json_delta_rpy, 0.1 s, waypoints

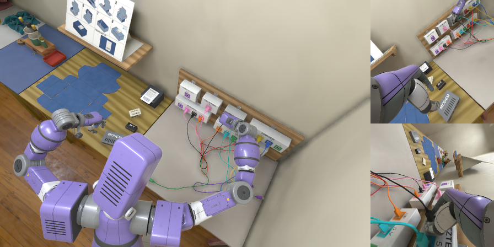R 647 -439 232, 60 -21 -77, 35 94 2, 11, tips 18 30 124, 15 68 125, 7 44 68, -10 40 63. L 459 220 264, 0 -1 -100, -82 57 -1, 15, tips 15 -25 124, 15 -68 125, 6 -43 75, -10 -40 67. Base. Camera -22 -173 1251, 51 -3 -86, 11 -99 10

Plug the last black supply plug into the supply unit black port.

{"right": {"position": {"x": -0.1, "y": 0.1, "z": 0.1}, "thumb": {"thumb_x": -1.9, "thumb_y": -0.9, "thumb_z": -0.1}, "index": {"index_x": -0.1, "index_y": -1.3, "index_z": 0.3}, "middle": {"middle_x": 0.0, "middle_y": -1.0, "middle_z": 4.0}, "ring": {"ring_x": 0.0, "ring_y": -0.2, "ring_z": 3.0}}, "left": {"position": {"x": -0.3, "y": -0.2, "z": -0.6}, "rotation": {"roll": -0.1, "pitch": -0.1, "yaw": 0.1}, "thumb": {"thumb_x": 0.3, "thumb_y": 0.6, "thumb_z": 0.3}, "index": {"index_x": 0.5, "index_y": -0.3, "index_z": 0.5}, "middle": {"middle_x": -0.1, "middle_y": 0.1, "middle_z": -0.1}, "ring": {"ring_x": -0.1, "ring_y": -0.6, "ring_z": -0.9}}, "base": {"forward": 0.2, "left": -0.1, "turn_left": 0.0}}
